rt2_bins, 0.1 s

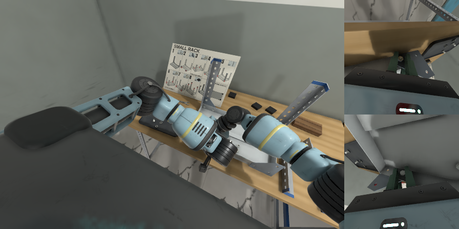R 493 67 26, -24 51 -83, -1 -85 -52, 18. L 460 69 22, 44 44 -79, 0 87 49, 19. Base. Head 28 49. Camera 132 37 576, 58 31 -75, 47 -88 0

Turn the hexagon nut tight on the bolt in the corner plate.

0 131 125 133 128 128 128 214 122 126 132 128 128 128 210 128 128 128 128 128
